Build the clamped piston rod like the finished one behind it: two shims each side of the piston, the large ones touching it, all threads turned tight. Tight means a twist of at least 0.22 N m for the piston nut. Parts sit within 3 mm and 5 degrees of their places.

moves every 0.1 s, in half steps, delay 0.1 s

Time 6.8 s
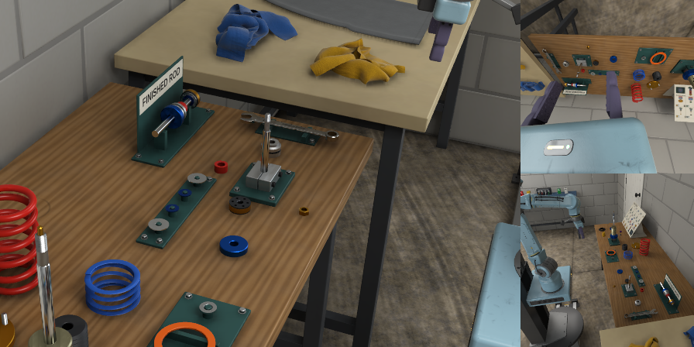C531 R567612524492599510486509401072e650558499

hold
R494508503499506502500
R484520507499516506500
R475530512498526508500
R471536511497532510500
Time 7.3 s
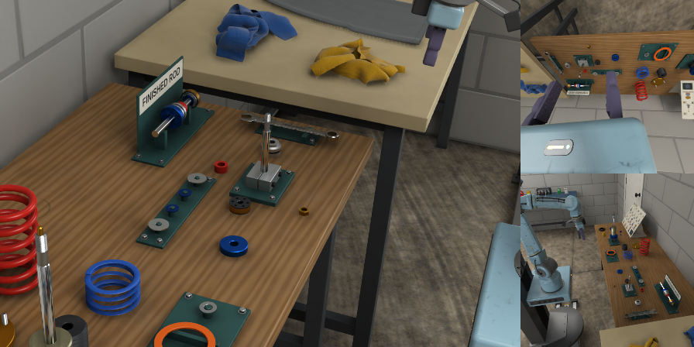C531 R565615525490599510477508403072e649558499

R468538512496534511500
R470538513495536513500
R472536514495536513500
R472534514493536512500
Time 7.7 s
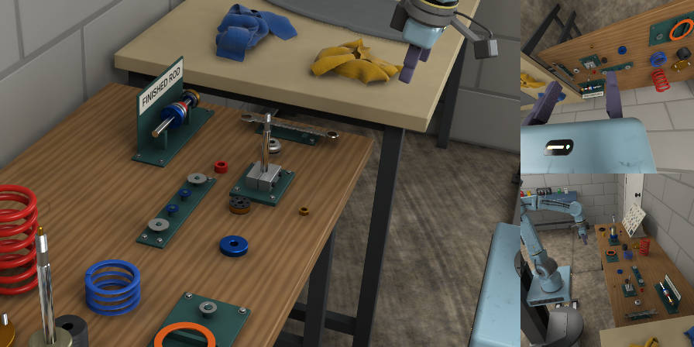C531 R558624528485598510452502412072e643557500

R471532511493534512500
R473532512493536512500
R474532511493536512500
R474532511491536513500
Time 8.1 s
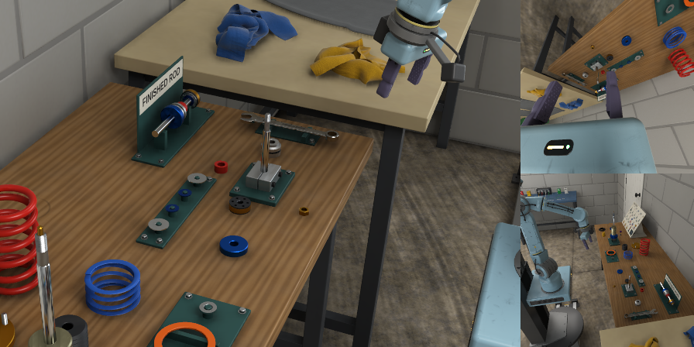C531 R551632531478597511428491431072e637556504

R475530512491534513500
R475528512491534513500
R476528510490534510500
R476528510489534512500e475498521
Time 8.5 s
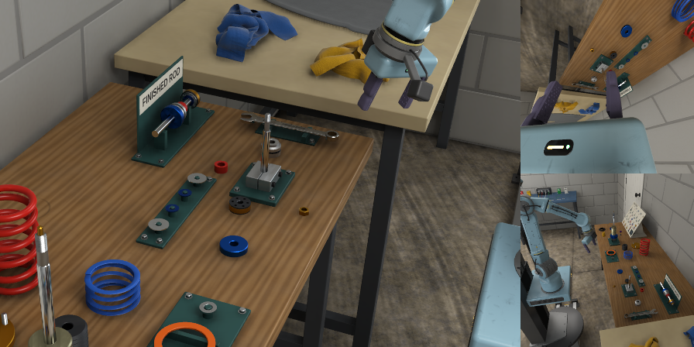C531 R546638533472596510415481450072e633555508

R476528510489534512500e477498521
R478528511489534512500
R477528513489532512500
R476526510489532512500
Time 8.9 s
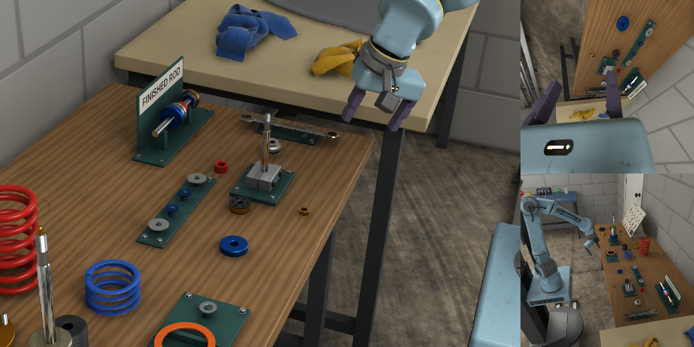C531 R541644535466594510408469476072e628555514

R477526508487532511500
R476528510484534512500e476504569
R478528511484534512500e473506558
R477530508484534512500
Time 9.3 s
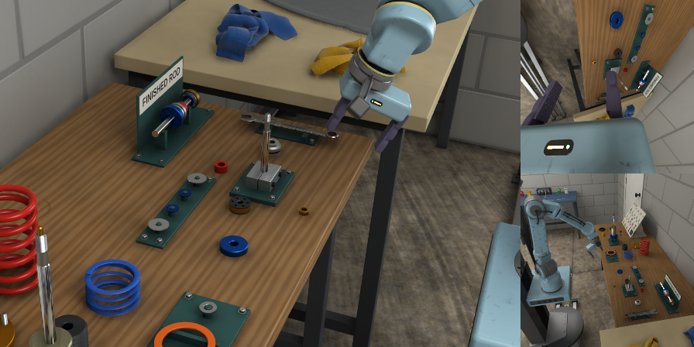C531 R535651538460591510409459506072e621555530

R478528511484534512500
R476528510484534512500
R476528510484534512500
R478526511483532511500
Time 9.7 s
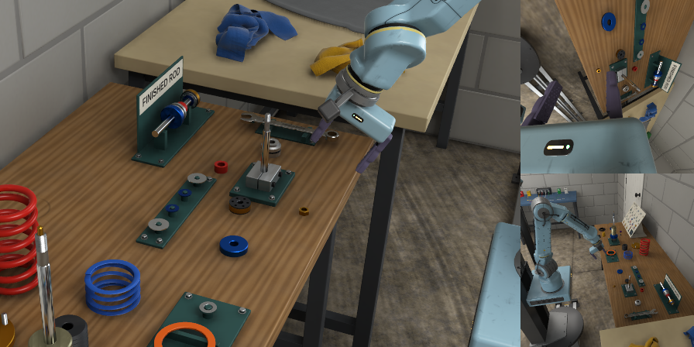C531 R531656540455589510416454529072e616557535

R478526511483530511500
R478526511484528512500
R480522507485526510500
R485518506487522507500
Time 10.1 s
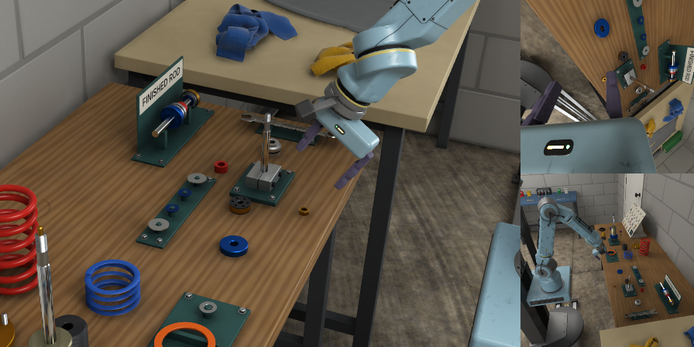C531 R526662542450586510429453552072e608558535

R489516508490518506500
R490514506490516506500
R491512504490514506500
R484518507489520508500
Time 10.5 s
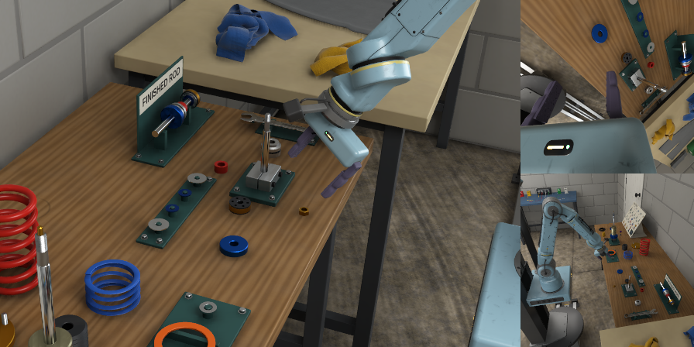C531 R523666543447584509439455565072e602559530

R479524509484526509500
R474528511480530512500
R475530516479530514500e458520506
R474532511479530514500e460520519
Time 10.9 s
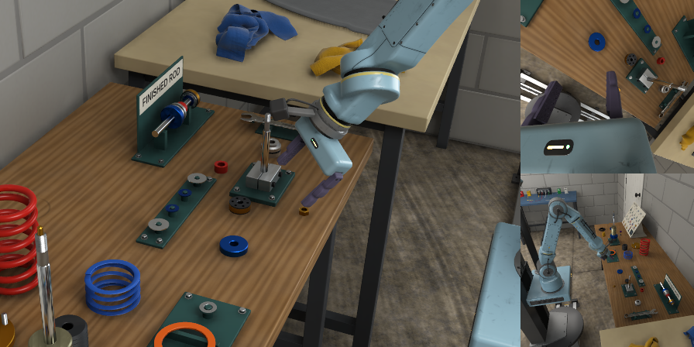C531 R519671545443581509457460581072e594562525

R474532513478530511500e460520526
R473532512478528511500e459522532
R473532512477526513500e463524539
R473534512477528513500e463528546
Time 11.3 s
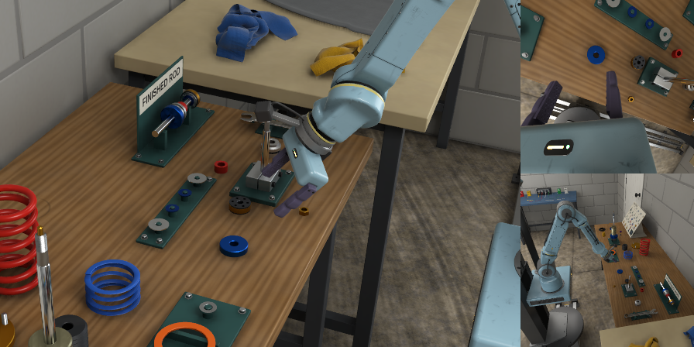C531 R512679548437577510482474595072e583568533

R473536512475528512500e466530554
R472536514475526512500e465534560
R469538515475526512500e467540564
R473536512478522511500e473540562
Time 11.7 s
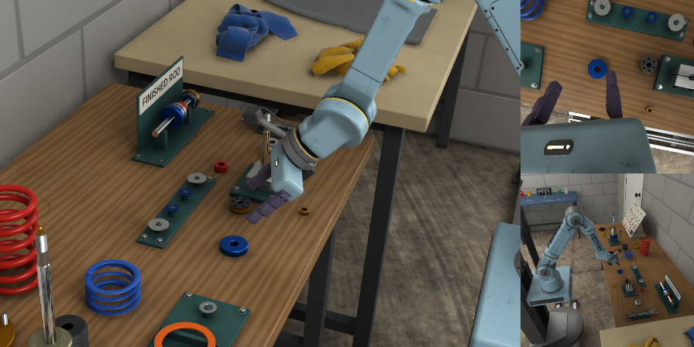C531 R507686551433574510502489599072e577574542

R476530510482518508500e479536555
R485516506490510506500e488522534
hold
R500500500
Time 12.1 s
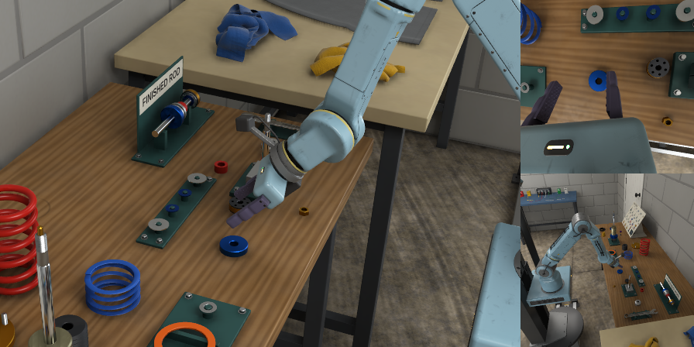C531 R502691552430571509513500599072e572581553

R500500500500500500500
R500502500500500500487
R498522499e488518518
R496550498e471542541
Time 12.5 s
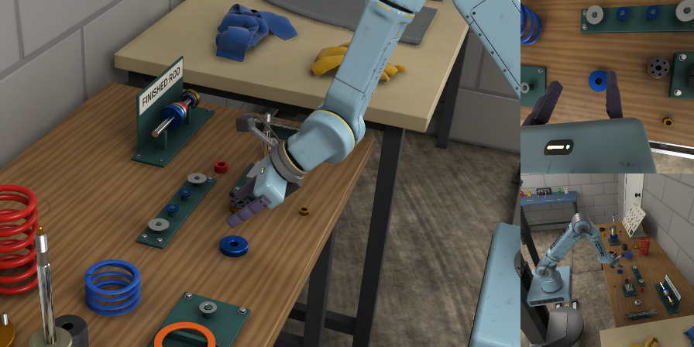C531 R502692552430571509513500599068e572581553

R496566498e464558553
R499566497e469564556
R500554496e477556549
R498538495e486544538
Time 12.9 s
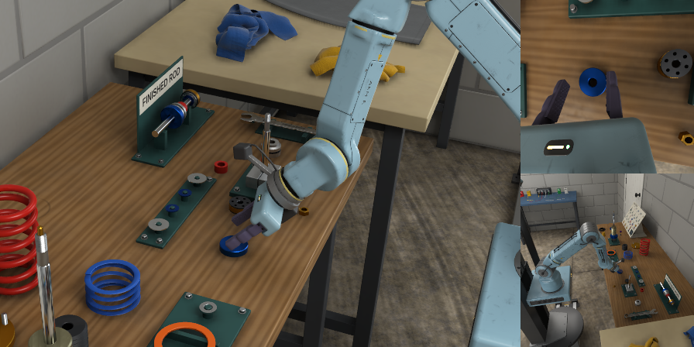C531 R502705552430571509513500599059e566593563

R498518495e495524522
hold
hold
R503500499500500500460
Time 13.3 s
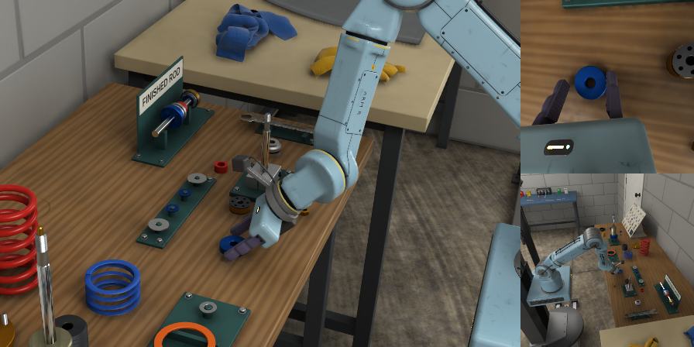C531 R502709551430571509513500599059e564599569

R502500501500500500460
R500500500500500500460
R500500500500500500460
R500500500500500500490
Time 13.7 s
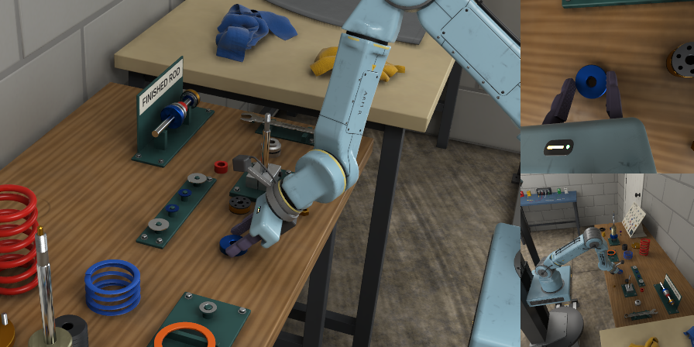C531 R502709551430571509513500599047e564599569

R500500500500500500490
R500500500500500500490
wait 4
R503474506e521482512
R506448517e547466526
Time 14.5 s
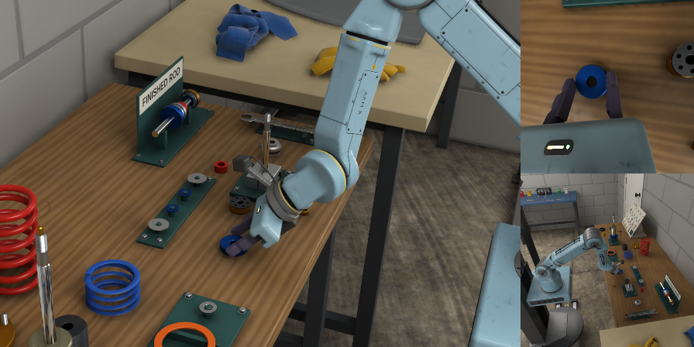C531 R502709551430571509513500599047e564599569

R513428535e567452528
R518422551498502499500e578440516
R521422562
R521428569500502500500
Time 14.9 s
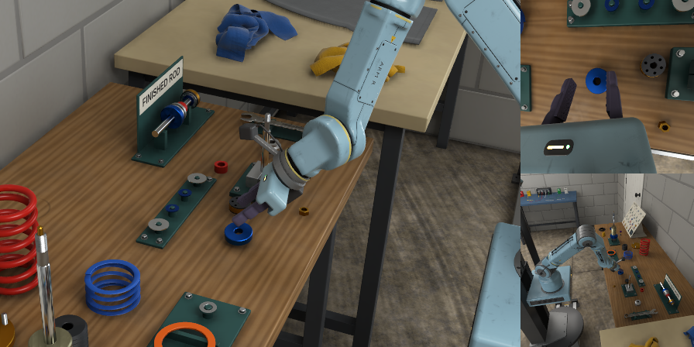C531 R505695558430571510514500599047e577589573

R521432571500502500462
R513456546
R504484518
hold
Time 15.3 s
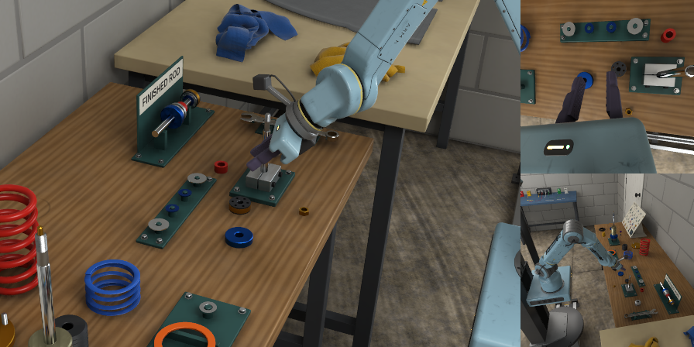C531 R509681571430571510515500599028e592579574

hold
R499502497500500500540
R497518485500500500540
R495538472500500500540
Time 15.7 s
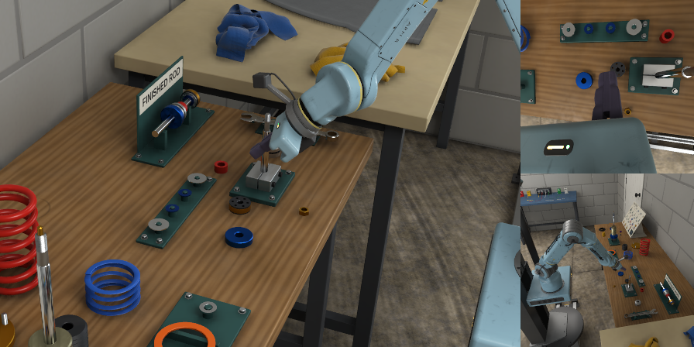C531 R509681571431571510515500599000e592579574

R493556459500502500540
R490562451500502500538
R490556456
R493542467
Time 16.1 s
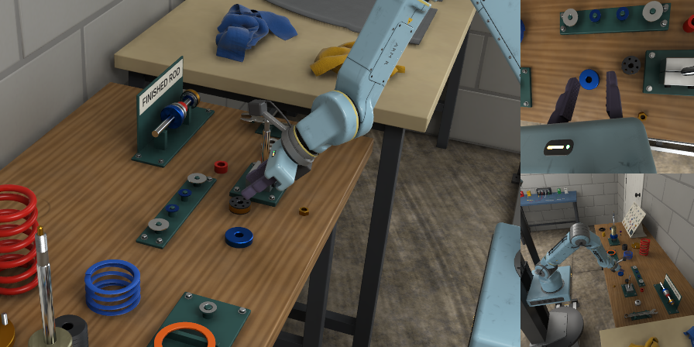C531 R507692563431571511516500599049e582586575

R499522481
hold
hold
hold
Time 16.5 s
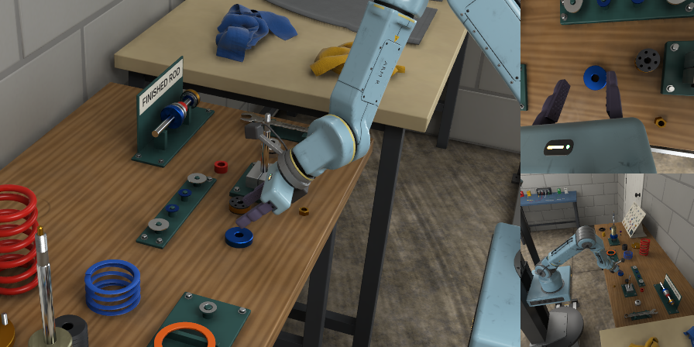C531 R506698559431571511516500599059e576591575

R493518501
R488536500
R489544499
R495538497
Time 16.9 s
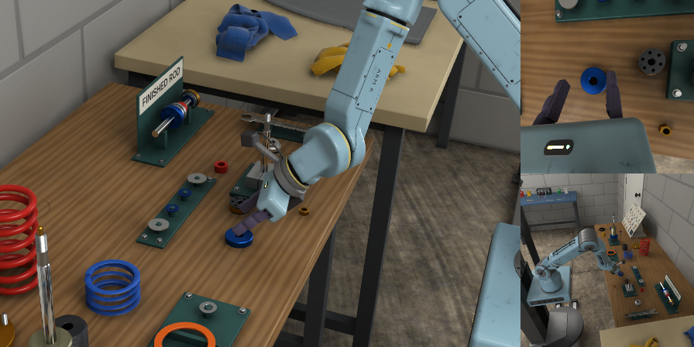C531 R505703559431571511516500599059e574595577

R497532496
R498522495
R500510496
hold
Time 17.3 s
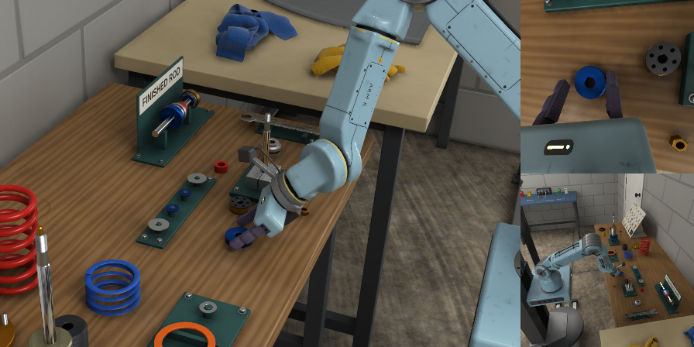C531 R504709558431571511516500599059e570602579

R500500500
R500500500501500498460
R500500500501500498460
R500500500500500500460
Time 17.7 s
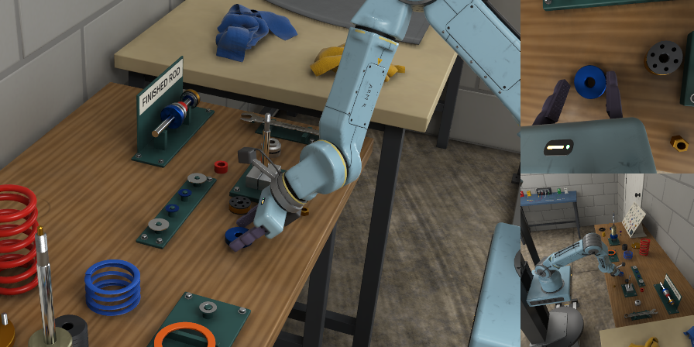C531 R504709558431572511516500599051e569601579

R499500502500500500460
R500500500500500500490
R500500500500500500490
R500500500500500500490
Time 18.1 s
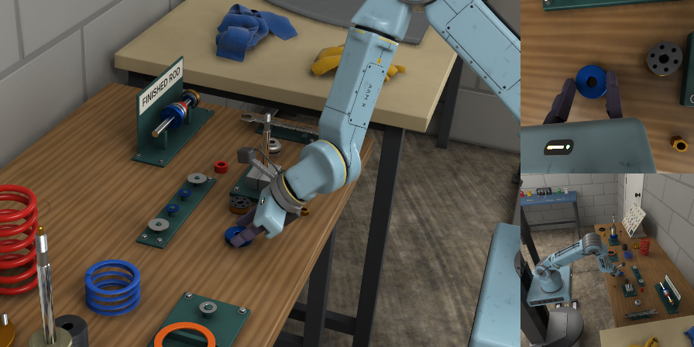C531 R504709558431572511516500599047e569601579

R500500500
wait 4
R502476505
R503450511
R506432526
R509424542e559434484
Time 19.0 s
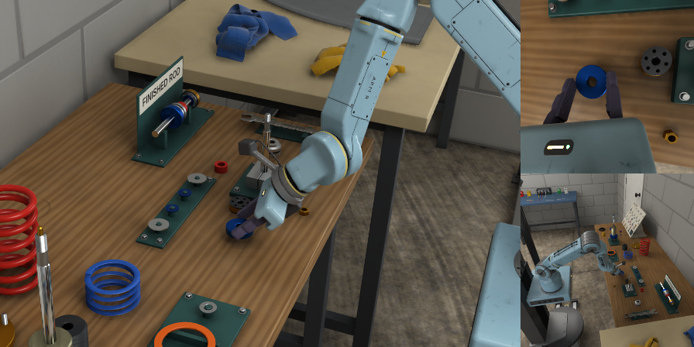C531 R504704559431572511516500599047e573596577

R516420554e570434488
R520424559e572444494
R521432562
R521432562
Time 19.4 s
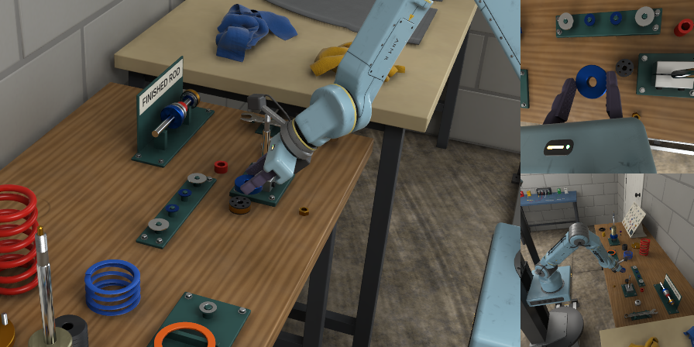C531 R508687570431572511516500599047e587583575

R524432564
R522436560
R518448551
R512460541
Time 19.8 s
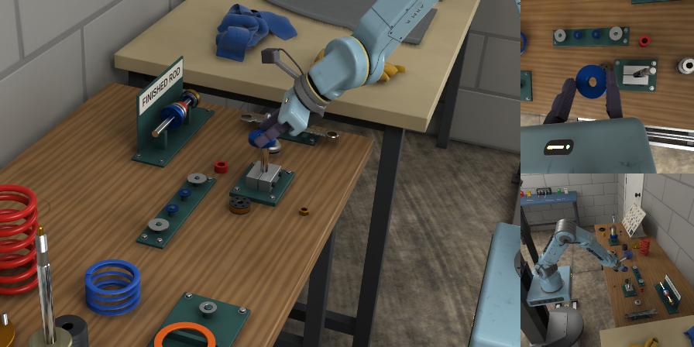C531 R513672583431572511516500599047e602575575

R506478522
hold
hold
hold
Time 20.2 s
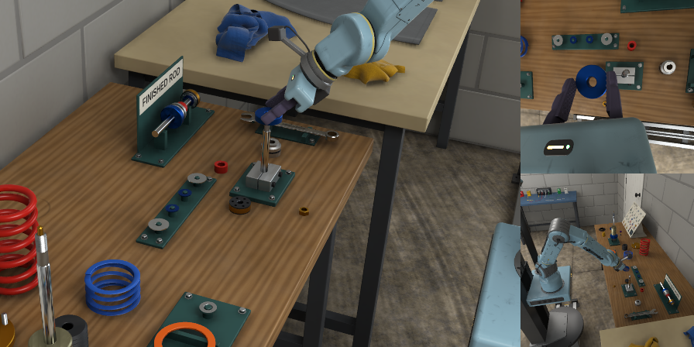C531 R514667588431572511516500599047e607573575

R501500523
R502500547
R501504556
R501504553
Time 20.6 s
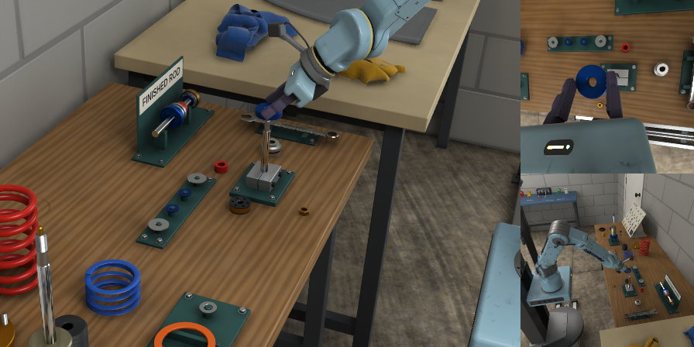C531 R515667595431572511516500599047e608574577

R501510535
R501516519
R499522506
R500524500
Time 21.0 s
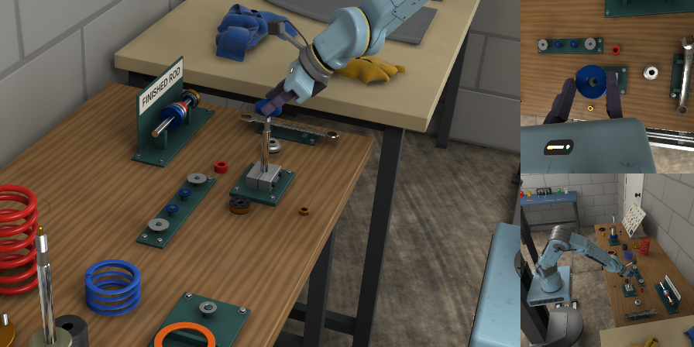C531 R515670602431572511516500599047e609578583

R501534498
R500544500
R500540500
R500534500
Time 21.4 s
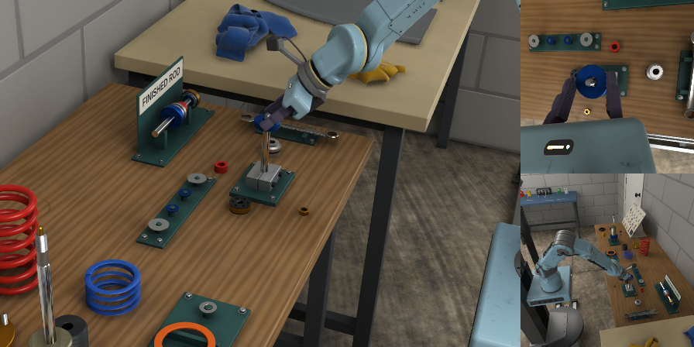C531 R515678602431572511516500599047e607583587

R500550500
R500574500e475548537
R500584500e472558539
R500578500
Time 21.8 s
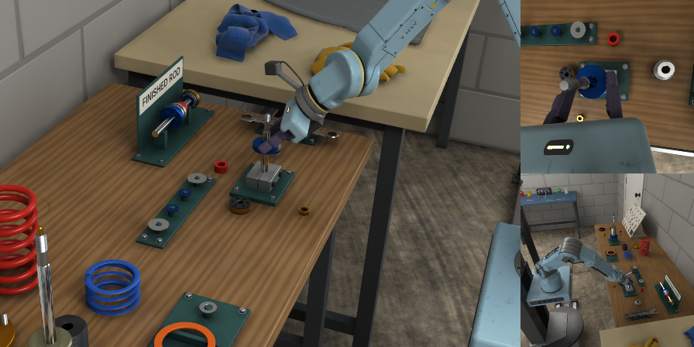C531 R515691601431572511515500599047e603590594

R500552500
R500524500500500500510
R502506501
hold
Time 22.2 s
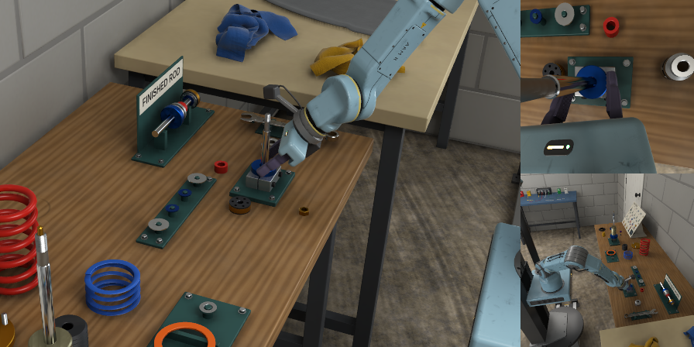C531 R515700601431571511515500599053e600600599

R500500500
hold
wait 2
R501498503
R504496505
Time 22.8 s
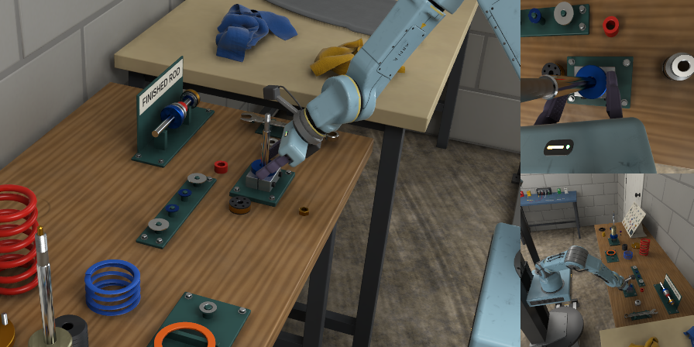C531 R515701602431572511516500599057e600600600

R520488509
R539480517
R548474533
R544476549499500502494
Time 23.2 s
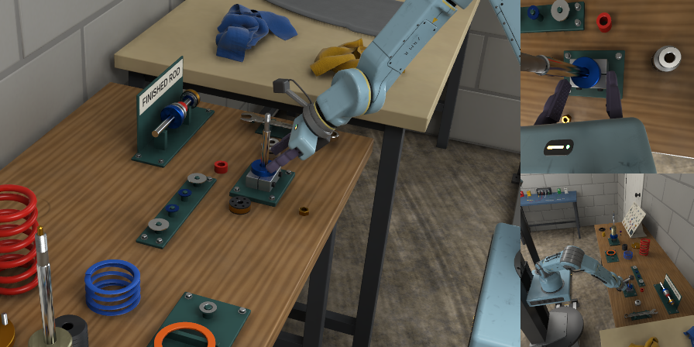C531 R520697604431571511516500599057e605598600

R527484567501500503500
R509494580501500503500
R488506585500500504500
R479514584500502504500
